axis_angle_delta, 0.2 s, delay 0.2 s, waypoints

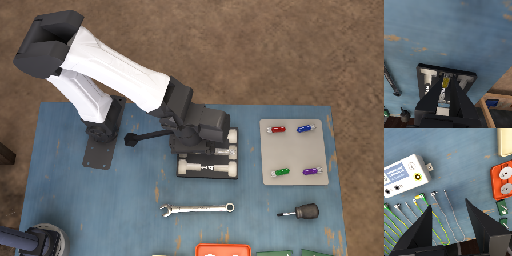R 397 -296 115, -2 0 -100, 1 100 0, 75. L 259 276 23, 20 4 -98, -11 99 2, 19. Camera 346 -56 989, -7 37 -93, 99 16 -1

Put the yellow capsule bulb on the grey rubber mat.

left position: 0.0 0.0 -0.4; rotation: -0.67 -0.72 -0.18 0.1
